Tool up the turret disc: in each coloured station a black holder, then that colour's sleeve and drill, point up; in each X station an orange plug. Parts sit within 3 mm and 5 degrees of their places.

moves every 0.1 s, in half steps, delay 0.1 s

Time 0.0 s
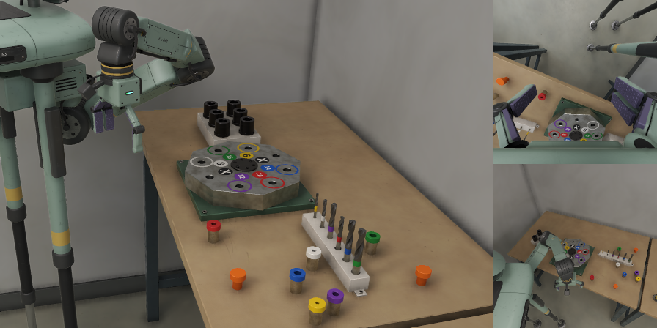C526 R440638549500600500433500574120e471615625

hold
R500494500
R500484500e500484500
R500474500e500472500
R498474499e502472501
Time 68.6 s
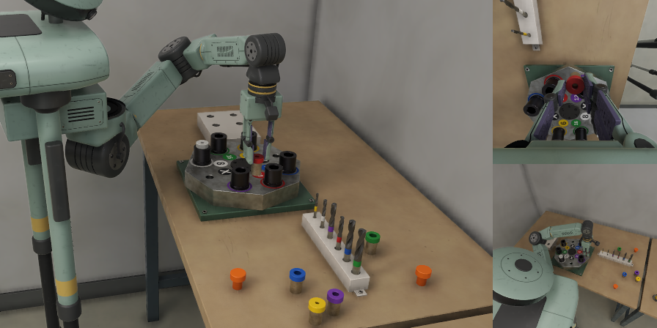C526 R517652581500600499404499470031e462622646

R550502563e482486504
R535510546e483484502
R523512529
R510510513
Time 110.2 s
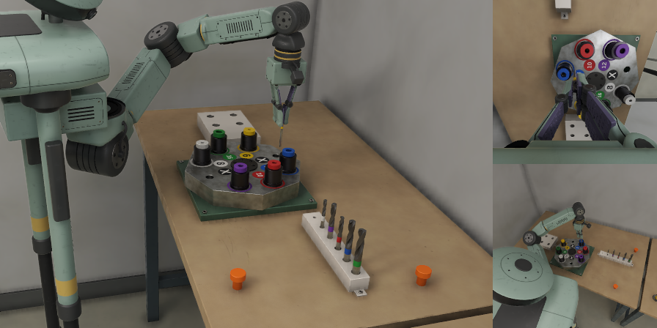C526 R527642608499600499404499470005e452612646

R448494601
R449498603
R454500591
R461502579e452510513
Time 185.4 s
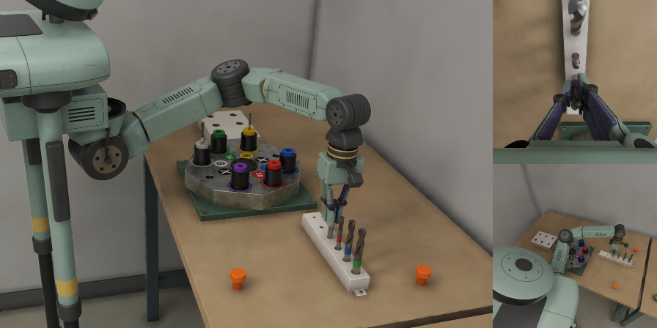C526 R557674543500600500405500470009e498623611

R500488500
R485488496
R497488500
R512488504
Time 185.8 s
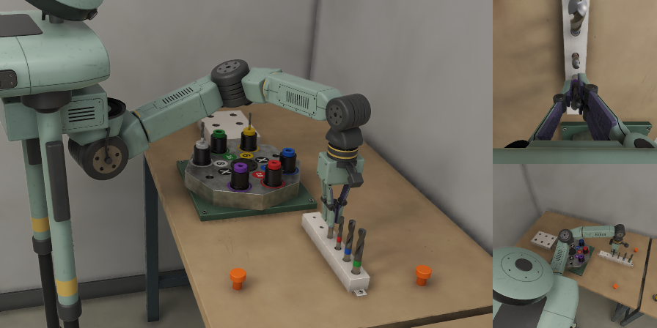C526 R557674543500600500404500470009e498623611

R500488500
R487488497
R497488500
R512488504
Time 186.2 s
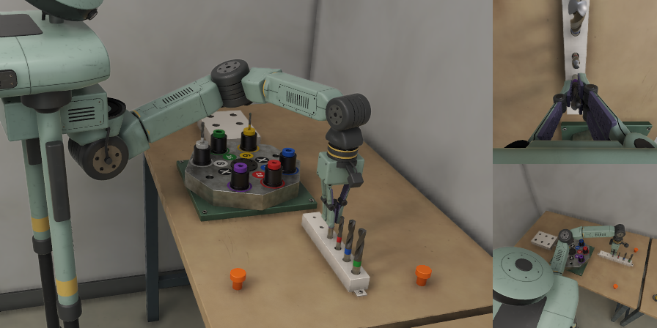C526 R557674543500600500404500470009e498624611

R508488503
R500488500
R497488500
hold
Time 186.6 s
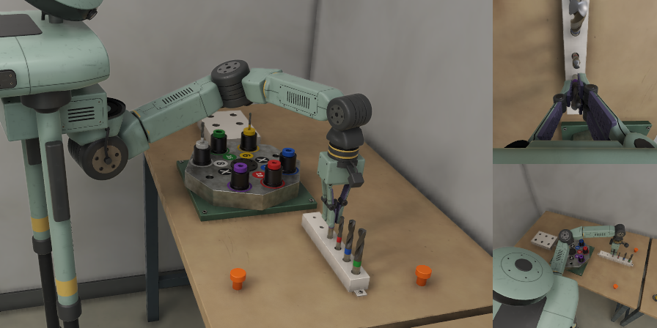C526 R557674543499600500404499471009e498624611

hold
R490486497
R485484496
R500484500
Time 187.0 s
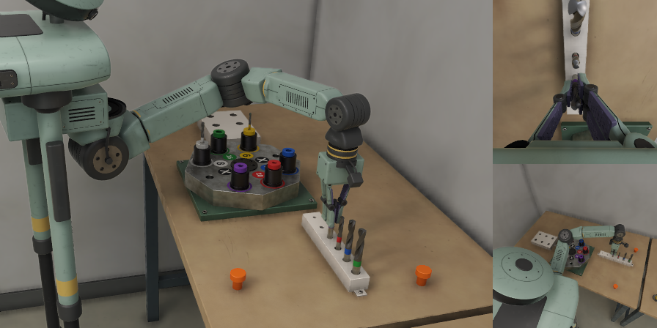C526 R557674543500600500405500470009e498624611

R512484504
R500482500
R485482496
R497482500
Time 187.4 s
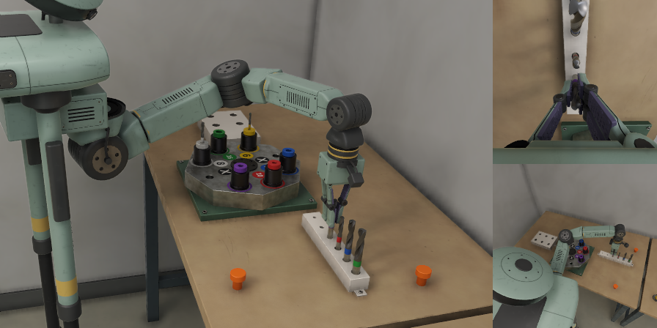C526 R557674543500600500405500470009e498623611

R510482503
R500482500
R485482496
R497482500
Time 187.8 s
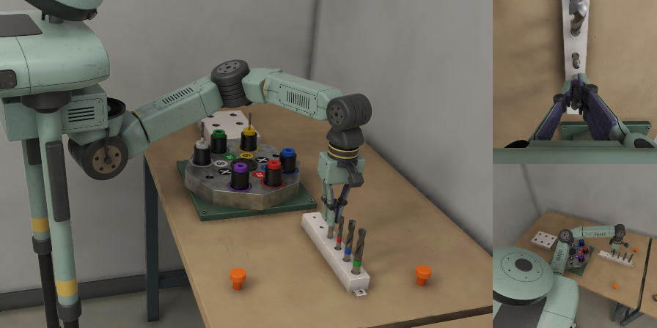C526 R557674543500600500405500470009e498623611

R512484504
R500482500
R485482496
R497482500
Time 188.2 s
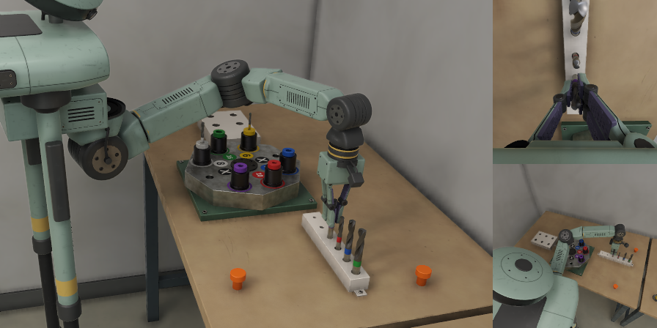C526 R557673543500600500405500470009e498623611

R512482504
R500482500
R485482496
R497482500
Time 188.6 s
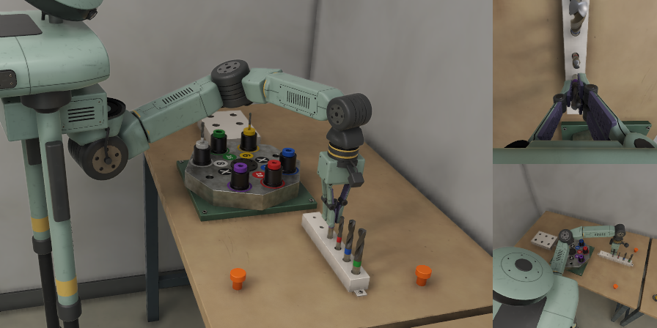C526 R557673543499600500404499470009e498624611

R512482504
R500482500
R485482496
R497482500
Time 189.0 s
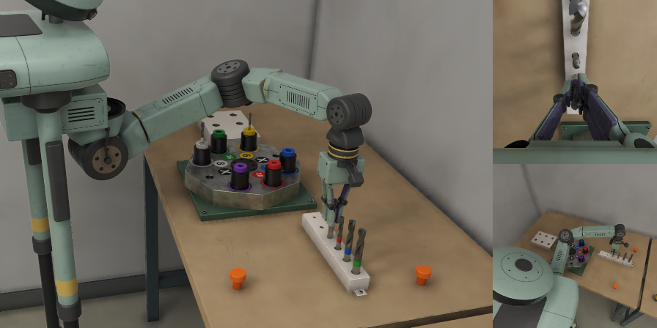C526 R557673543500600500405500470009e498623611

R512482504
R500482500
R485482496
R497482500
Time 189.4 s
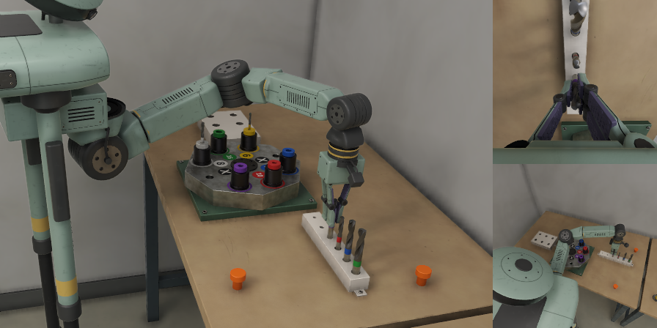C526 R557673543499600500404499470009e498624611

R512482504
R500482500
R485482496
R497482500
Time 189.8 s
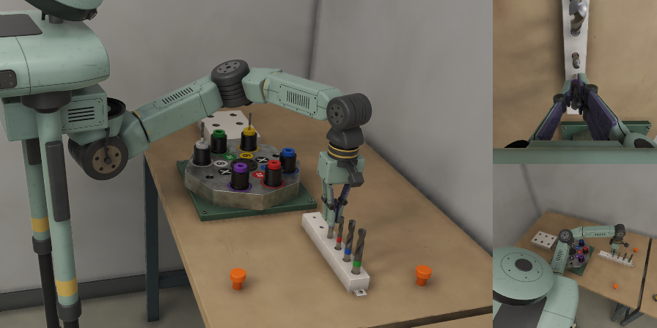C526 R557673543500600500405500470009e498623611

R512482504
R500482500
R485482496
R497482500
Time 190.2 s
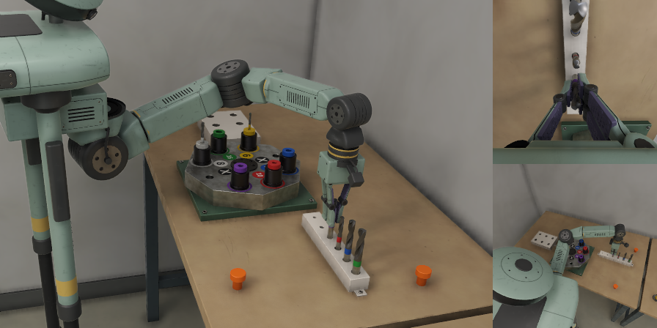C526 R557673543499600500404499470009e498624611

R512482504
R500482500
R485482496
R497482500
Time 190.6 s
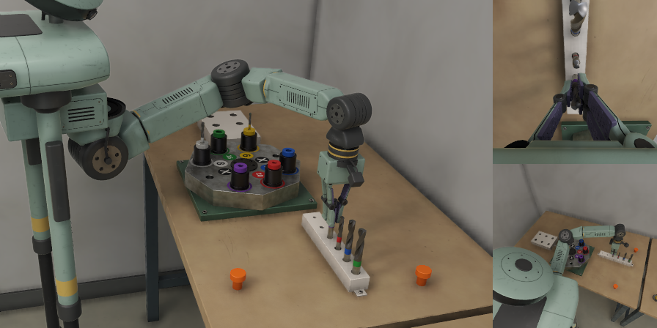C526 R557673543499600500404499470009e498624611

R512482504
R500482500
R485482496
R497482500
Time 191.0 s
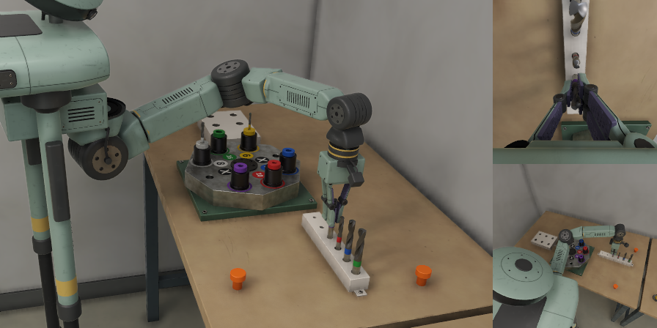C526 R557673543499600500404499470009e498624611

R512482504
R500482500
R485482496
R497482500
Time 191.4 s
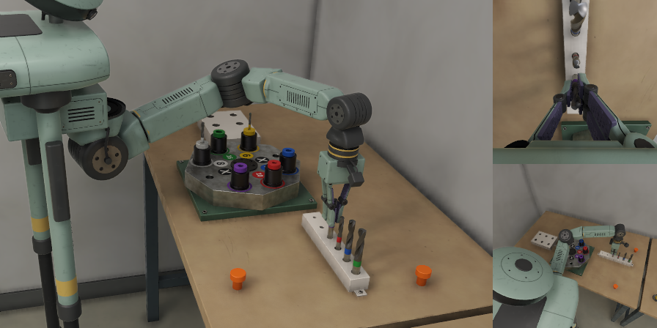C526 R557673543499600500404499471009e498624611

R512482504
R500482500
R485482496
R497482500
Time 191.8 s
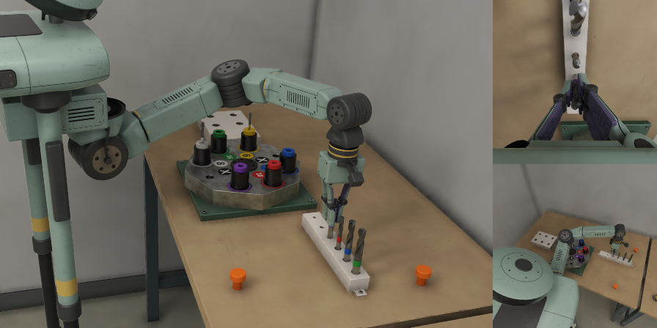C526 R557673543500600500405500470009e498623611

R512482504
R500482500
R485482496
R497482500
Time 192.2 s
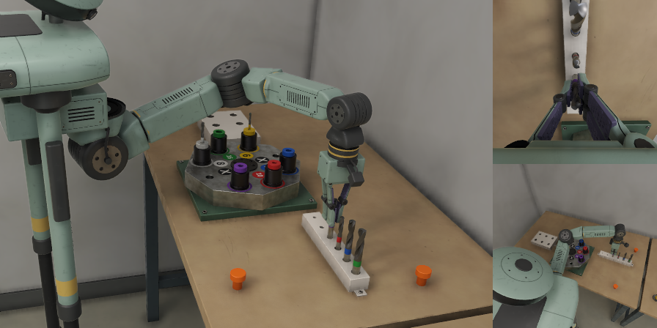C526 R557673543499600500404499471009e498624610

R512482504
R500482500
R485482496
R497482500
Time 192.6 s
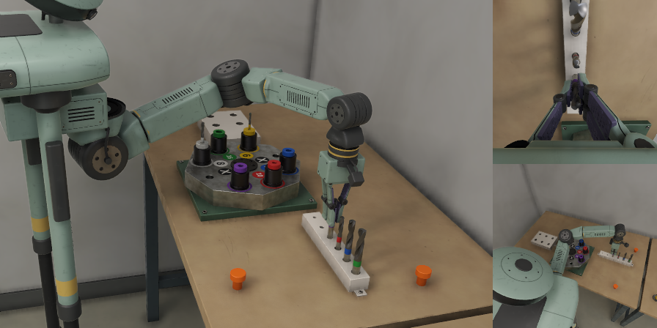C526 R557673543499600500404499471009e498624610

R512482504
R509482505
R500482500
R497482500
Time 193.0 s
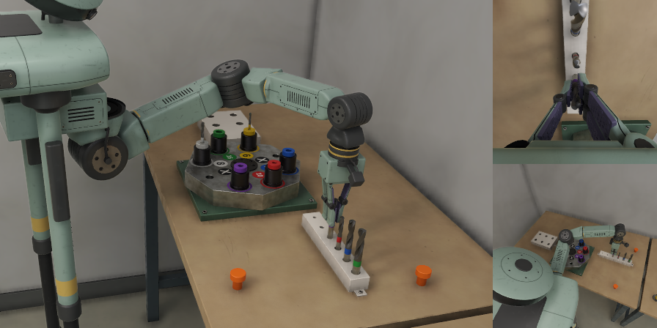C526 R557673543499600500404499471009e498624611

R497482500
hold
hold
R490484497
R485486496
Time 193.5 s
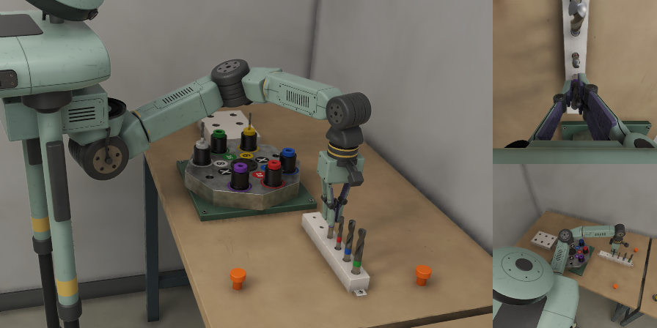C526 R557673543499600500404499471009e498623611

R500486500
R512486504
R500486500
R485486496
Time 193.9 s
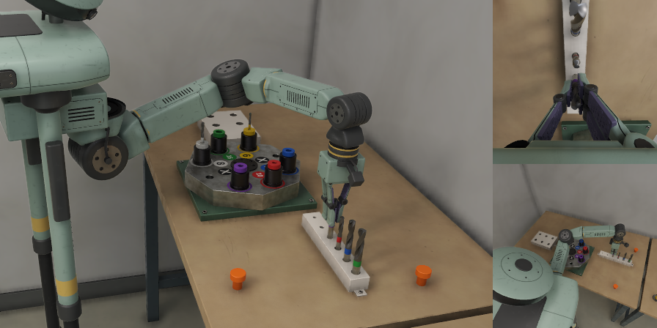C526 R557673543498600500404498471009e498624610

R497486500
R510486503
R500486500
R485486496
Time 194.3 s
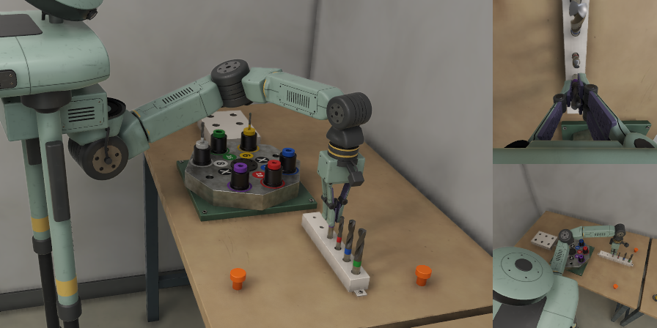C526 R557673543499600500404498471009e498624611

R497486500
R512486504
R500486500
R485486496
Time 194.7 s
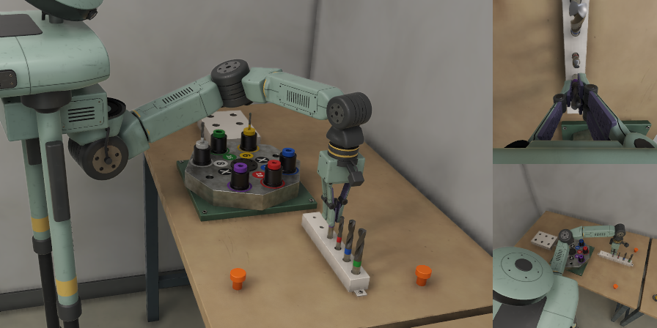C526 R557673543498600500404498471009e498624611

R497486500
R512486504
R500486500
R485486496
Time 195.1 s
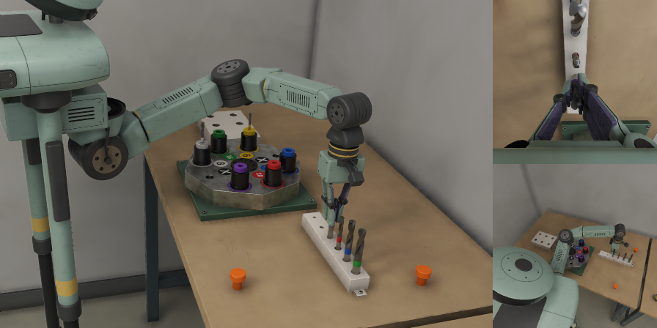C526 R557673543499600500404499471009e498624610

R497486500
R512486504
R500486500
R485486496
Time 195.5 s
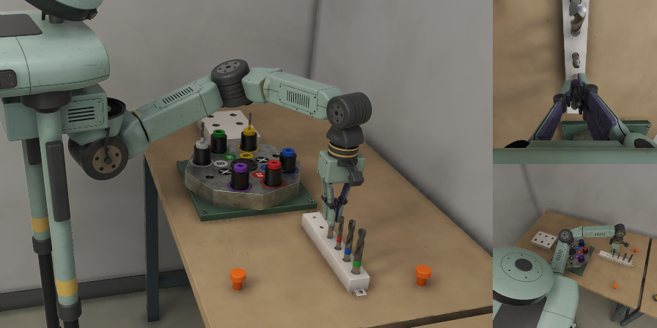C526 R557673543499600500404499471009e498624610

R497486500
R512486504
R500486500
R485486496
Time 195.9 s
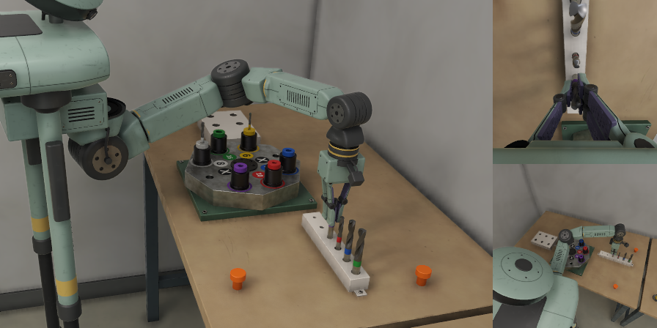C526 R557673543499600500404499471009e498624610

R497486500
R512486504
R500486500
R485486496
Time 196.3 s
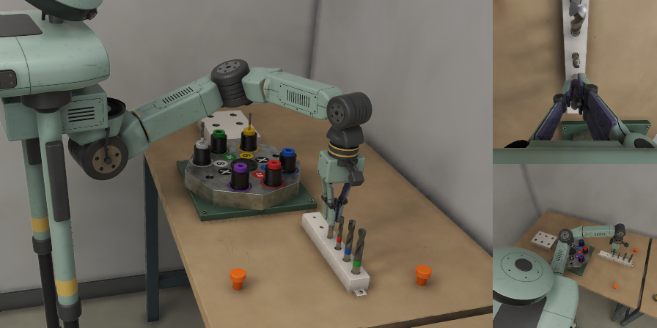C526 R557673543498600500404498471009e498624610

R497486500
R512486504
R500486500
R485486496
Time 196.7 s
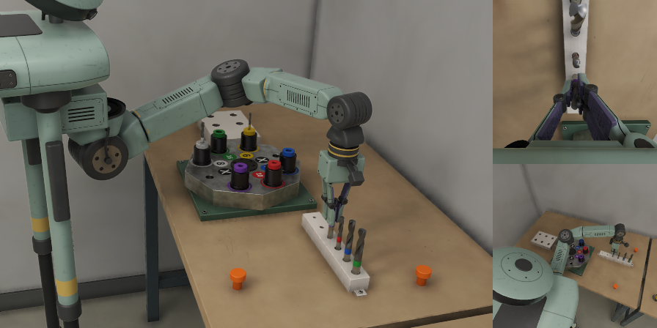C526 R557673543498600500404498471009e498624610

R497486500
R512486504
R500486500
R485486496
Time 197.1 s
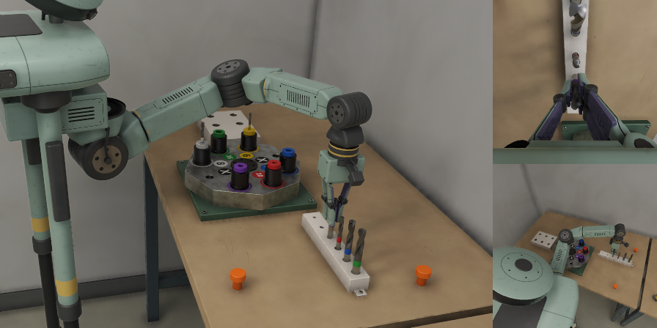C526 R557673543499600500404499471009e498624610

R497486500
R512486504
R500486500
R485486496
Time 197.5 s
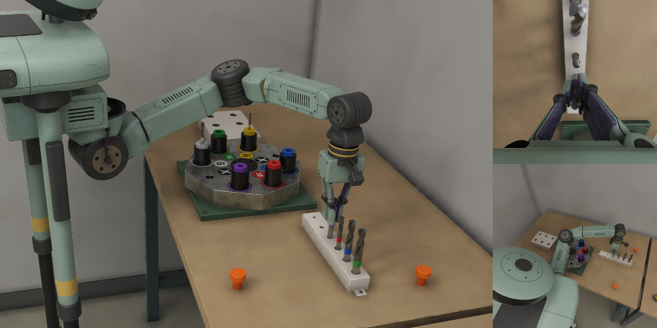C526 R557673543498600500404498471009e498624610

R497486500
R512486504
R500486500
R485486496
